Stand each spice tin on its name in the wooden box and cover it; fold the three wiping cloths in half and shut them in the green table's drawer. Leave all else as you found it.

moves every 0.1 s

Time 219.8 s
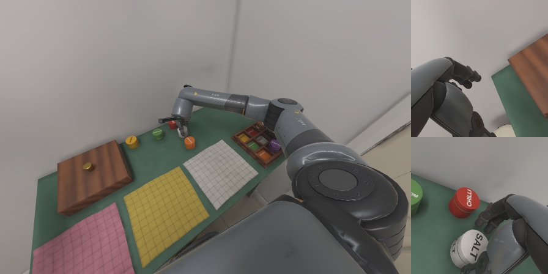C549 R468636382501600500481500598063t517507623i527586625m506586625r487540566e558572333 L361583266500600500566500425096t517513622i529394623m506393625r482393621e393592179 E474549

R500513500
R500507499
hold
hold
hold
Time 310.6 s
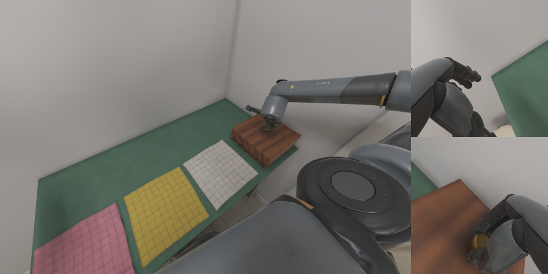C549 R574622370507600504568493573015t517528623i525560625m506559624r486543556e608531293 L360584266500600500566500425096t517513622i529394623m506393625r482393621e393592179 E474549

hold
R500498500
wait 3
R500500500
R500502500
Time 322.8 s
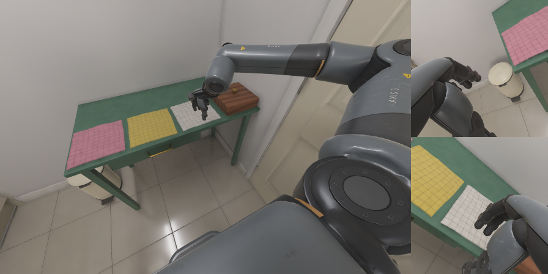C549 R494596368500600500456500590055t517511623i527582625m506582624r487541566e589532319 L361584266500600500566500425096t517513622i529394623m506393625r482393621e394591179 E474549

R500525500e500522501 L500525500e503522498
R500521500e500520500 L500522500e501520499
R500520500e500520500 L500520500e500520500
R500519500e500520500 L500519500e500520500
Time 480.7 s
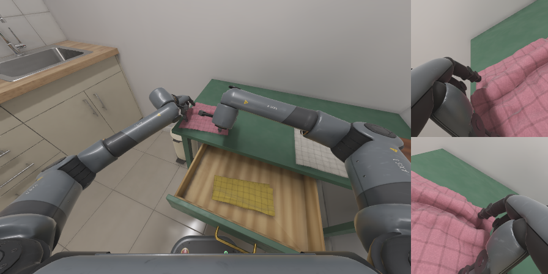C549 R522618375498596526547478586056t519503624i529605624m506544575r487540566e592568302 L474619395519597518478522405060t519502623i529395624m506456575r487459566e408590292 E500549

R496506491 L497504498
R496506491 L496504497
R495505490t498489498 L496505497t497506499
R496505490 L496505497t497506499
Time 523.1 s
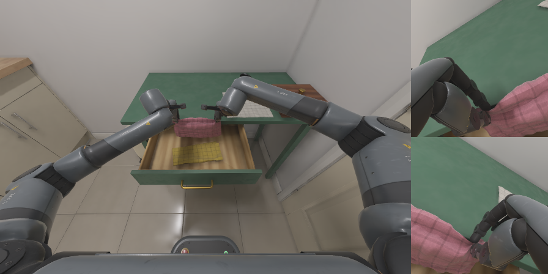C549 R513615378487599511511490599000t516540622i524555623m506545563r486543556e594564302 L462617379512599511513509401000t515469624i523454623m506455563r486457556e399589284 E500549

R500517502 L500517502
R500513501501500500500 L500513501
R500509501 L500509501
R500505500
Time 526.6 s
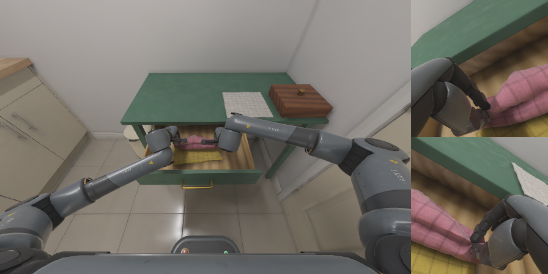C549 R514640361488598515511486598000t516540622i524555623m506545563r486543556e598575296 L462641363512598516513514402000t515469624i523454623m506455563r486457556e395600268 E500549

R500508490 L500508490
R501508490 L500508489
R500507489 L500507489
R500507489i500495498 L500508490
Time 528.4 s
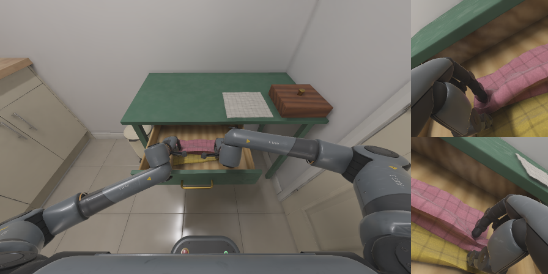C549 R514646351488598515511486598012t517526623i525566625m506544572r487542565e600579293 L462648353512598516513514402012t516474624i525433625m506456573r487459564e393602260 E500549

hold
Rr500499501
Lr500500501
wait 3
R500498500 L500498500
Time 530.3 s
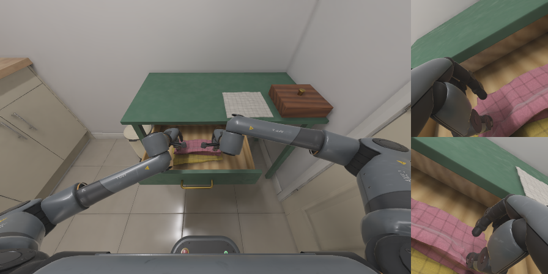C549 R511637356484598514505487599014t517525623i525567625m506544575r487540567e600574295 L465638358516597516507515401013t517474624i525433625m506456575r487460567e392599265 E500549

R494499512500496502500 L506499512501504498500
R494500512500496502500 L507499511501504498500
R494500512501496502500 L507499511501504498500
R493499512501496502500 L506499511501505498500
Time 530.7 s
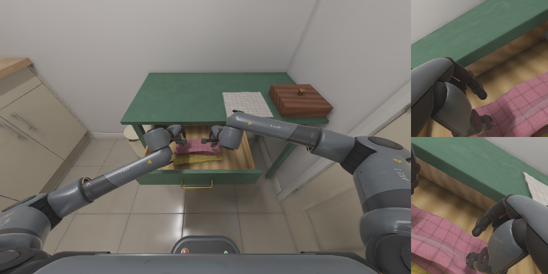C549 R508636362480597514499486599014t517525623i525567625m506544575r487540567e598574296 L468638363520597516501516401013t517474624i525433625m506456575r487460567e394599268 E500549

R493499512500496502500 L506500511501505498500
R494500512500496502500 L505501510501504498500
R495502511500497502500 L504504508
R496505509500498501500 L503507506500501499500
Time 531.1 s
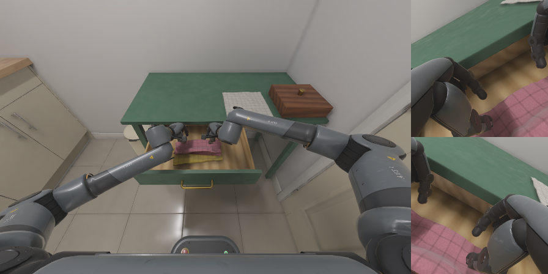C549 R505637367477597512495486599014t517525623i525567625m506544575r487540567e596574298 L470639367523596516497517402013t517474624i525433625m506456575r487460567e395599271 E500549

R497508507 L502510505500501500500
R498510505 L501511504
R500512504 L500511503
R500511501 L499510500
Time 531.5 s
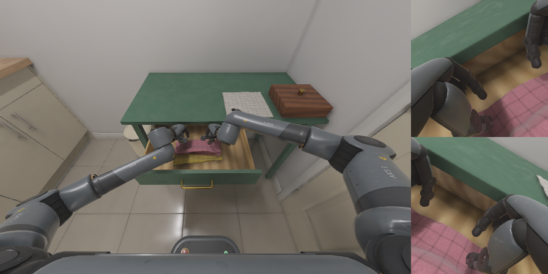C549 R504642369477597512494486599014t517525623i525567625m506544575r487540567e594576299 L471644369523596516496517402013t517474624i525433625m506456575r487460567e397600271 E500549

R500510499 L500507496e499501497
R500506495 L500504492e496500495
R501503491 L499501489e495501492
R501501488 L499500487e495501491
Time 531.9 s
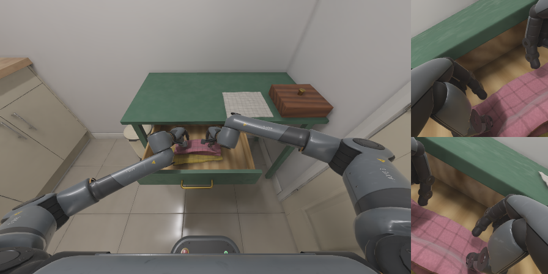C549 R504644366477597512494486599014t517525623i525567625m506544575r487540567e594577298 L471645365523596516496517402013t517474624i525433625m506456575r487460567e396601269 E500549

R501500486 L499500487e495500491
R500499485 L500500487e495500491
R500499486 L500499487
R501500486 L500499487
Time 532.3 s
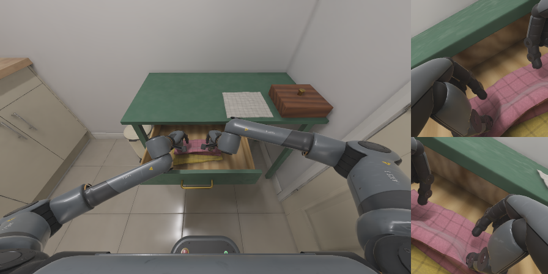C549 R505644360477597512494486599014t517525623i525567625m506544575r487540567e597578296 L470645359523596516496517402013t517474624i525433625m506456575r487460567e394601265 E500549

R501499486 L499499487
R501498487 L499498488
R501496489 L499496490500500499500
R500493492 L499493493
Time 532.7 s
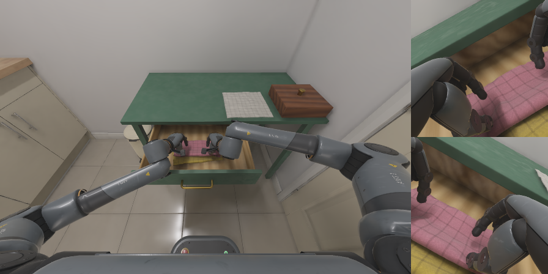C549 R505643355477597512494486599014t517525623i525567625m506544575r487540567e599577294 L470644355524596516496517402013t517474624i525433625m506456575r487460567e392601261 E500549

R500490494 L499490494500500500500
R501489496 L500489496
R501490497 L500490498
R501492498 L499492499
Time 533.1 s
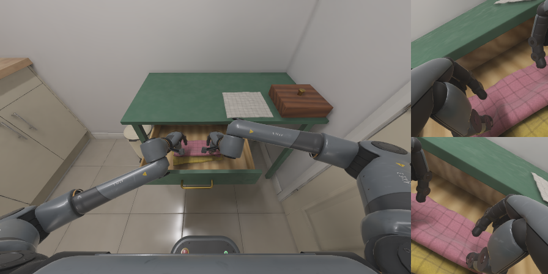C549 R505638353477597512494486599014t517525623i525567625m506544575r487540567e600575294 L470640353523596516496518402013t517474624i525433625m506456575r487460567e391599261 E500549

R500495499 L499495499
R500497500
R500499500
hold
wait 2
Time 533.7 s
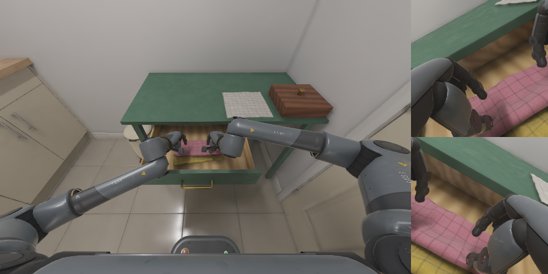C549 R505637353477597512494486599014t517525623i525567625m506544575r487540567e601574294 L470639353523596516496517402013t517474624i525433625m506456575r487460567e390599261 E500549

L499500500t500497500i500503500
L498500500499499501500t500495500i499505500
L496501500499498501500t500495500i499505500
L495501501499498501500t500495500i499505500
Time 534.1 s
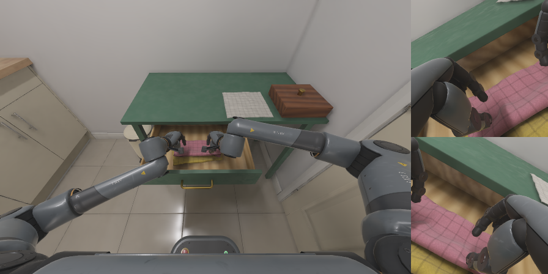C549 R505637353477597512494486599014t517525623i525567625m506544575r487540567e601574294 L469639353522596515498516401006t517470624i525437625m506456575r487460567e390599261 E500549

L494501501498498502500t500496500i499506500
L493501501498498502500t500496500i500506500
L493502501498498502500t500496500
L493502502498497502500t500497499i500504498
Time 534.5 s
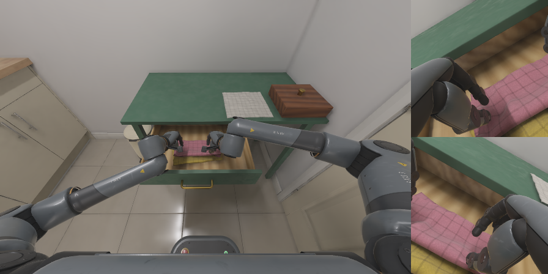C549 R505637353477597512494486599014t517525623i525567625m506544575r487540567e601574294 L465640354519597513500513401000t517465624i524444625m506456575r487460567e390598262 E500549

L493501502498497502500t501491497i499510496m500500498r500500498e498496503
L493502501498497502500t500499500i500501500m500500499r500500499e497495503
L493502501498498502500t501495499i500505499m500500499r500500499e498497502
L492502501498498502500t501495499i500504499m500500497r500500497
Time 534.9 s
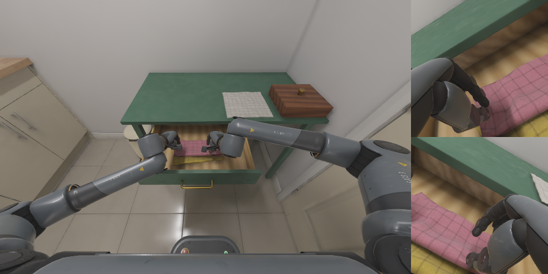C549 R505637353477597512494486599014t517525623i525567625m506544575r487540567e601574294 L462640354516598511504510401000t517461623i524448624m506456574r487460566e389596263 E500549

L493502502499497502500t499502501i500496501m500500501r500500501
L495504502499498502500t499503501
L497506501499499501500
L497507501
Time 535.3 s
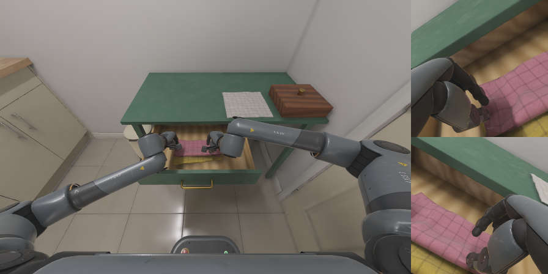C549 R505637353477597512494486599014t517525623i525567625m506544575r487540567e601574294 L460642355514599510506509401000t517463623i524444625m506456575r487460566e390597263 E500549

L498508501
L499509501
L499509502
L499509502
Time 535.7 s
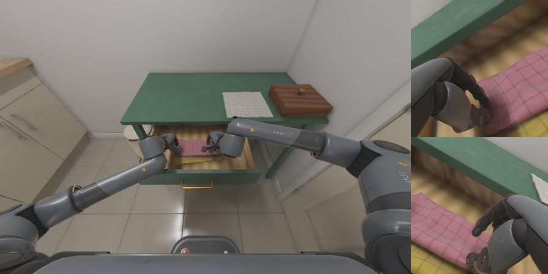C549 R505637353477597512494486599014t517525623i525567625m506544575r487540567e601574294 L459646355514599510506509401000t516463623i524444625m506456575r487460567e390598262 E500549

L499508503
L500506504
L500504506
L500503507
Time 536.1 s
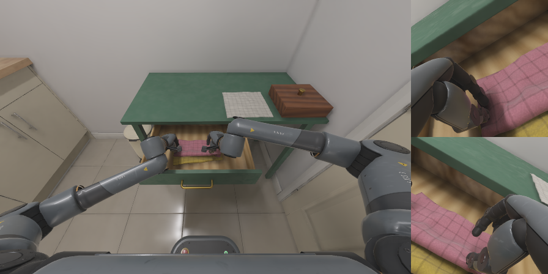C549 R505637353477597512494486599014t517525623i525567625m506544575r487540567e601574294 L459649358514599510506509401000t516463623i524444625m506456575r487460567e391599263 E500549

L500501508
L500501509
L500501510
L501500510
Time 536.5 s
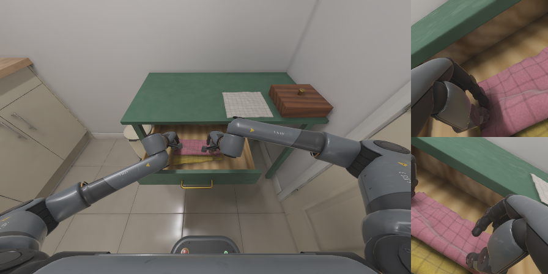C549 R505637353477597512494486599014t517525623i525567625m506544575r487540567e601574294 L459650362514599510507509401000t516464623i524444625m506456575r487460567e393599265 E500549

L500500509
L500501509
L501501510
L501501509
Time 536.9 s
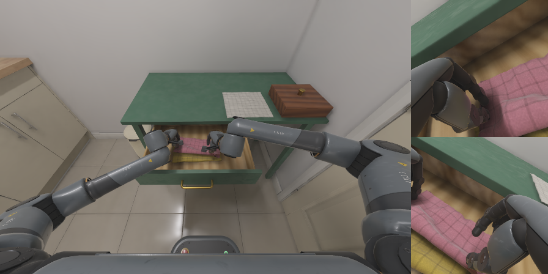C549 R505637353477597512494486599014t517525623i525567625m506544575r487540567e601574294 L459650366514599510506509401000t516464623i524444625m506456575r487460567e395600268 E500549

L500501508
L500500508t501500500e502497507
L500499507
L500497504
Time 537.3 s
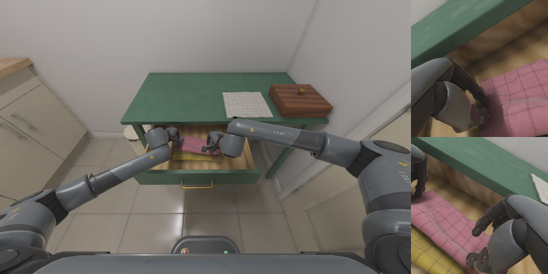C549 R505637353477597512494486599014t517525623i525567625m506544575r487540567e601574294 L459650369514599510507509401000t517464623i524444625m506456575r487460567e396599271 E500549

L501494502
L501491500
L500490498
L500491498t499500500
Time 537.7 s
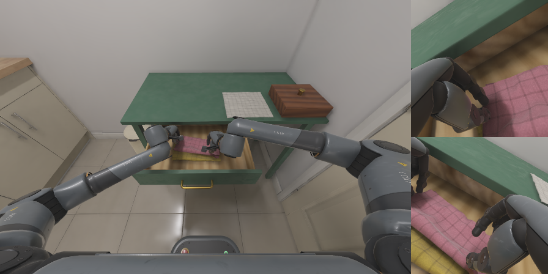C549 R505637353477597512494486599014t517525623i525567625m506544575r487540567e601574294 L459646369514599510507509401000t517464623i524444625m506456575r487460567e395598271 E500549

L500491498
L501490498
L501492498
L501493499
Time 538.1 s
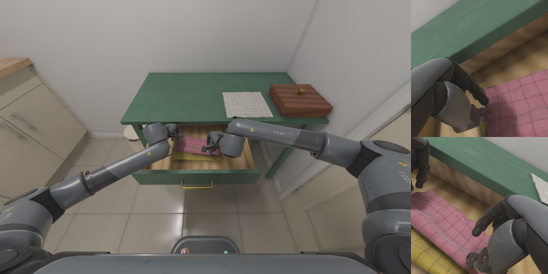C549 R505637353477597512494486599014t517525623i525567625m506544575r487540567e601574294 L460642368514599510507509401000t516464623i524444625m506456575r487460567e394597272 E500549

L501494499
L500496499
hold
hold
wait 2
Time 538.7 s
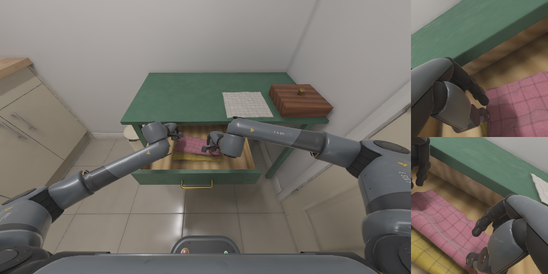C549 R505637353477597512494486599014t517525623i525567625m506544575r487540567e601574294 L460641368514599510506509401000t516464623i524444625m506456575r487460567e394596272 E500549

R502495501500499500500t500497500i500503500 L500496498499499500500t500503500i500497500
R504490502499499500500t500491500i501509500 L501492496499498500500t500509500i501491500
R507485503498499499500t500486500i501514500 L503488494499496500500t500514500i501486500
R509481504498498499500t500485500i501515500 L503484492498495500500t500517500i501483500
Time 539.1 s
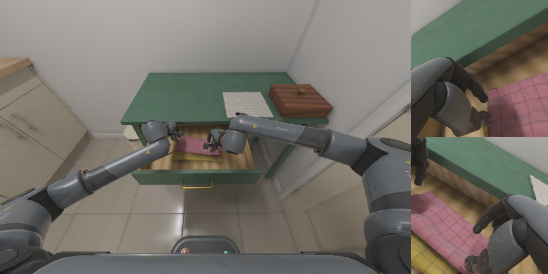C549 R507633354477597510493488599025t517518623i526575625m506544575r487540567e602571294 L460638366513599509510508401008t516471624i525436625m506456575r487460567e394596272 E500549

R512476506498498498500 L504481491498494499500t501518500i502482500
R513474508497498498500 L505479491498493499500t500516500i501484500e501496506
R514474511497497498500 L507477493498493500500t500511500
R514475513497497498500 L508478495498494500500
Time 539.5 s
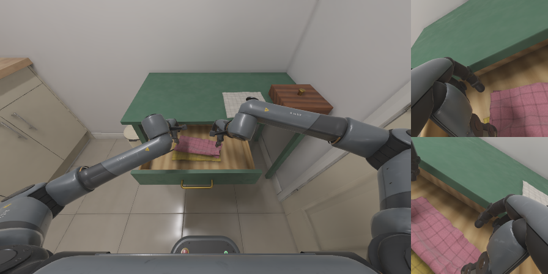C549 R513623357480598506489492599040t516508623i527585625m506544575r487540567e606563293 L463629363514599508520505402037t517490624i527416625m506456575r487460567e395595274 E500549

R515475515497498499500 L511479498498494500500
R515477516497498499500 L513479501498495500500
R515478517498498498500 L514479502498496500500
R514480518498498498500 L514479503498496500500
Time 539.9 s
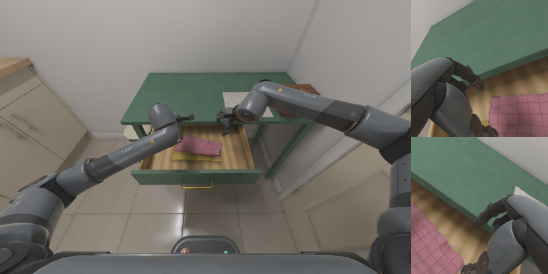C549 R519612364482598501485496599041t516507623i527585625m506544575r487540567e607557292 L468620363513599506527502404040t516492624i527415625m506456575r487460567e399594281 E500549

R513483520498498498500 L514479504499495500500
R513487523498499499500 L514480504499495499500e514493518
R511492526498499499500 L514482506498496499500
R510496529498498499500 L514484509498496500500
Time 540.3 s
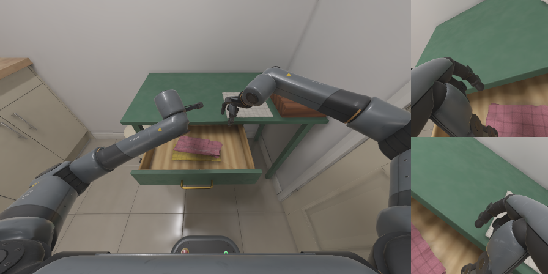C549 R525606374484599498483500599041t516507623i527585625m506544575r487540567e605556294 L474611365514599504534499406040t516492624i527415625m506456575r487460567e406592289 E500549

R510497530498498499500 L513488513498495500500
R509497529499499499500 L511492516499496500500
R508498527499499499500 L510495517499496500500
R507498523 L509497516499496500500
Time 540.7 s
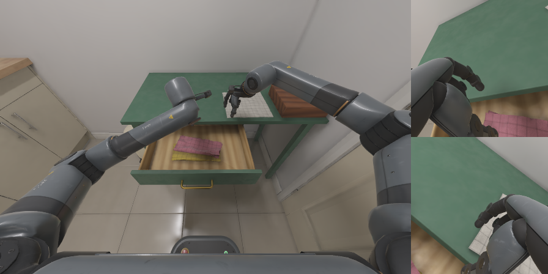C549 R529605386486599494480503598041t516507623i527585625m506544575r487540567e599557299 L479607371514599503540497409040t516492624i527415625m506456575r487460567e414589296 E500549

R506498517500500499500 L507498513
R504498512500500499500 L504498509500499500500
R501499506 L502499504
hold
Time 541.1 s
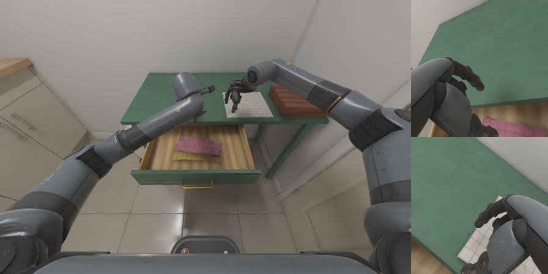C549 R530605392487599493480504598041t516507623i527585625m506544575r487540567e596558301 L482606376514599502543496410040t516492624i527415625m506456575r487460567e418588299 E500549

hold
hold
B501500500
B507500494
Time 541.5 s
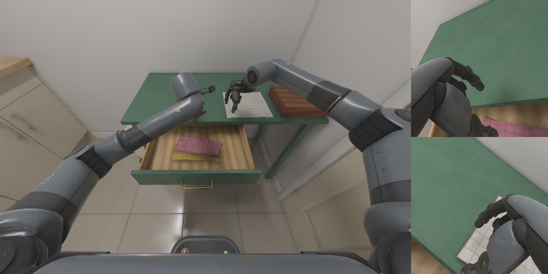C549 R530604392487599494480504598041t516507623i527585625m506544575r487540567e596558301 L482606376514599503543496410040t516492624i527415625m506456575r487460567e418588299 E500549

B520500483
B534499471
R503504504 L502503505 B545498461
B552498456
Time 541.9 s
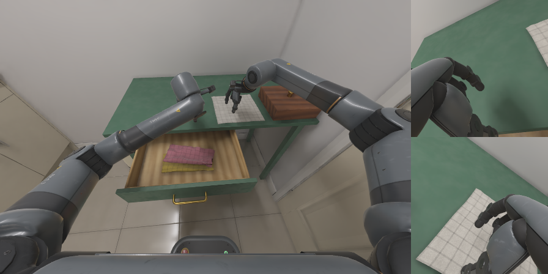C549 R531605392487599494480504598041t516507623i527585625m506544575r487540567e595558300 L482606376514599503543496410040t516492624i527415625m506456575r487460567e417588294 E500549

R502500500 L502500500 B556498454
B556498454
B552498456
B544498463
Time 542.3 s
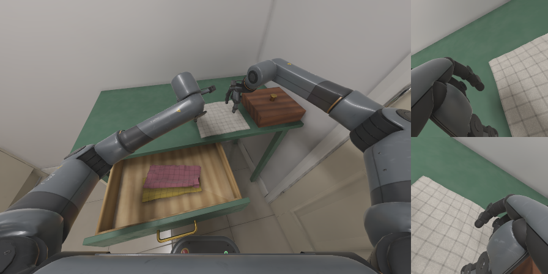C549 R531605392487599493480504598041t516507623i527585625m506544575r487540567e596557299 L482607375514599502543496410040t516492624i527415625m506456575r487460567e417588295 E500549

B533499472
B520499485
R497497497 L497497497 B507500496
hold
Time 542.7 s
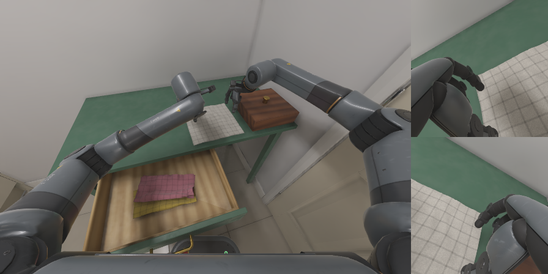C549 R530605392487599493480504598041t516507623i527585625m506544575r487540567e596558301 L481606376514599502543496410040t517492624i527415625m506456575r487460567e418588299 E500549

hold
hold
hold
hold
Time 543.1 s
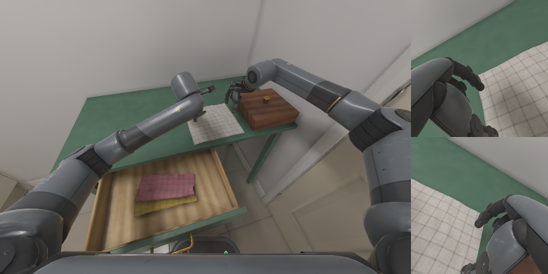C549 R530605392487599494480504598041t516507623i527585625m506544575r487540567e596558301 L481606376514599502543496410040t517492624i527415625m506456575r487460567e418588299 E500549

hold
R500501499 L500501499
R500504500 L500504500
R500507500 L500507501
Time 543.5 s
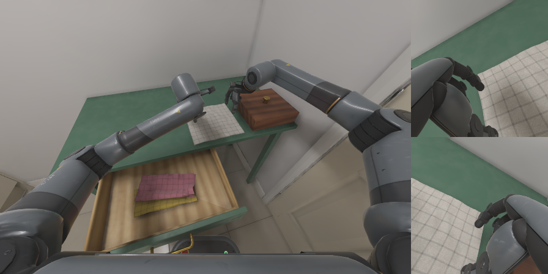C549 R531606392487599494480504598041t516507623i527585625m506544575r487540567e596558301 L481607376514599503543496410040t517492624i527415625m506456575r487460567e418588299 E500549

R500509500 L499509501
R499511500 L499511501
R499512500 L499512501
R499512501 L498513500
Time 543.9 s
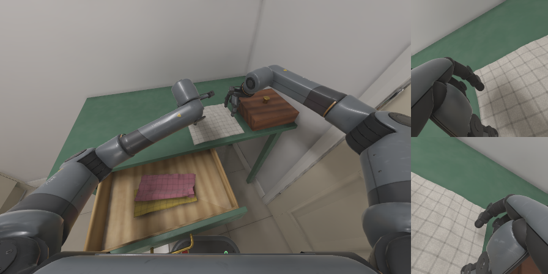C549 R530611392487599494480504598041t516507623i527585625m506544575r487540567e596560301 L481612376514599503543496410040t517492624i527415625m506456575r487460567e418590298 E500549

R499512501 L498513500
R499512500 L499513501
R500512500 L499513501
R500511500 L499511501
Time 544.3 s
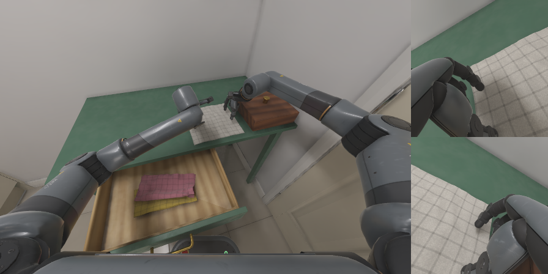C549 R530616392487599494480504598041t516507623i527585625m506544575r487540567e595562301 L480618377514599503543496410040t517492624i527415625m506456575r487460567e417592296 E500549

R500509500 L499509501
R500507500 L500507500
R500505500 L500505500
L500503500
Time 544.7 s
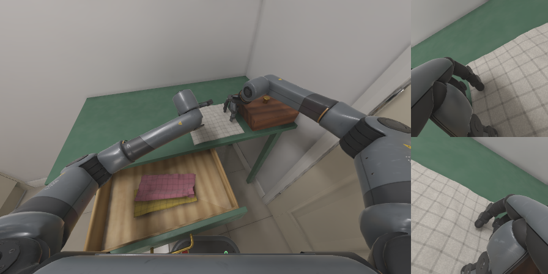C549 R530619392487599494480504598041t516507623i527585625m506544575r487540567e595563301 L480621377514599503543496410040t517492624i527415625m506456575r487460567e417593295 E500549

R500501500
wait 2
L500500500
R499501500 L500501500
R499503499 L501503500
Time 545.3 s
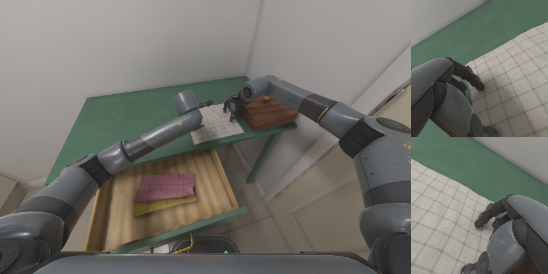C549 R530620393487599494480504598041t516507623i527585625m506544575r487540567e595564301 L480622377514599503543496410040t517492624i527415625m506456575r487460567e417593295 E500549

R500504499 L501504500
R500504500 L500504500
R499504500 L501505500
R499506500
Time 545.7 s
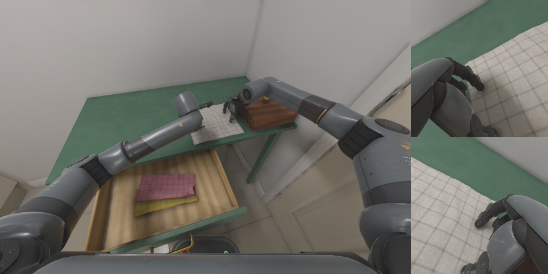C549 R530621393487599494480503598041t516507623i527585625m506544575r487540567e595564302 L480622377514599504543497410040t516492624i527415625m506456575r487460567e417594295 E500549

R499506500500500500500
hold
R500506500 L501506500
hold
R499506500 Lt501501500
L500505501i500501501
R499507500
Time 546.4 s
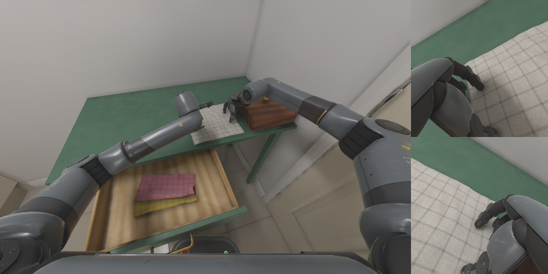C549 R530621393486599496481502598040t516507623i527584625m506544575r487540567e595565302 L480622378514599503543497410040t517492623i527414625m506456575r487460567e417594295 E500549

L501506501
Li500501500
Lt500493500i500507499m500500499r500500499
Lt500485500i499514499m500500497r500500497
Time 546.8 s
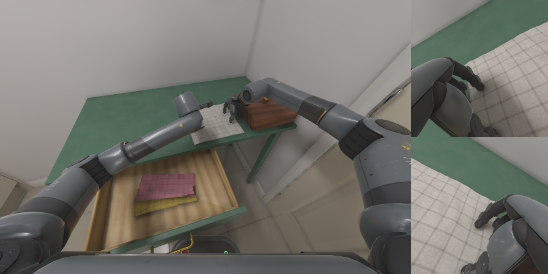C549 R530621393486599496481501598040t516507623i527584625m506544575r487540567e595565302 L480622378514599504543498410040t517492623i527415625m506456574r487460566e418594295 E500549

Ri500502500 Lt501480499i499519498
Lt501484499i499514499m500500497r500500497
Ri500502501 L499506501m500500497r500500497
Lt501490499i500501500m500500497r500500497
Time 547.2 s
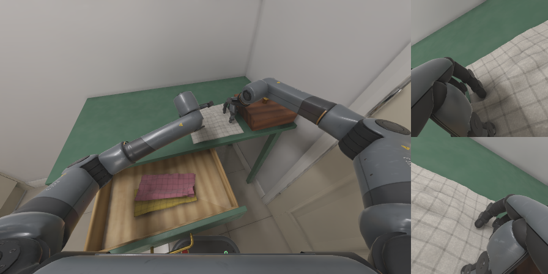C549 R530621393486599496481501598041t516507623i527585625m506544575r487540567e595565302 L481622377514599503542496410024t517484623i526430624m506456570r487460562e418594296 E500549

Lt500492499i500499500m500500497r500500497
Lm500500497
Ri500502500 Lt500495500r500499499
Lt500496500i500498501m500500501r500499500
Lr500500502
L498506503499500500500m500500503r500500503
